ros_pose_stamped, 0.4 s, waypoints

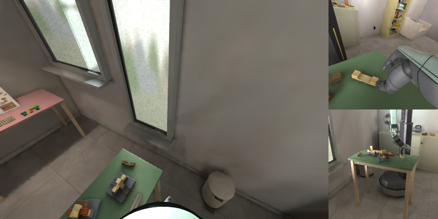R 42 488 838, -3 -37 -93, -100 1 3, 25, tips 19 26 149, 20 87 150, 8 53 89, -14 48 80. Base. Head -4 40. Camera 114 -5 1683, 76 -5 -64, -6 -100 0
pose: {position: {x: 0.0417, y: 0.4878, z: 0.8382}, orientation: {x: 0.694, y: -0.695, z: 0.122, w: 0.141}}
gripper: {position: 0.0248}
thumb: {thumb_x: 0.0192, thumb_y: 0.0259, thumb_z: 0.1486}
index: {index_x: 0.0197, index_y: 0.0869, index_z: 0.1502}
middle: {middle_x: 0.0084, middle_y: 0.0527, middle_z: 0.0893}
ring: {ring_x: -0.0135, ring_y: 0.0482, ring_z: 0.0798}
base: {forward: 0.0000, left: 0.0000, turn_left: 0.000}
head: {pan: -0.063, tilt: 0.699}

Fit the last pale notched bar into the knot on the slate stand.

pose: {position: {x: 0.0443, y: 0.4852, z: 0.8212}, orientation: {x: 0.694, y: -0.695, z: 0.124, w: 0.143}}
gripper: {position: 0.0247}
thumb: {thumb_x: 0.0194, thumb_y: 0.0259, thumb_z: 0.1486}
index: {index_x: 0.0196, index_y: 0.0862, index_z: 0.1501}
middle: {middle_x: 0.0083, middle_y: 0.0522, middle_z: 0.0890}
ring: {ring_x: -0.0135, ring_y: 0.0482, ring_z: 0.0799}
base: {forward: -0.0003, left: 0.0000, turn_left: 0.000}
head: {pan: -0.063, tilt: 0.702}
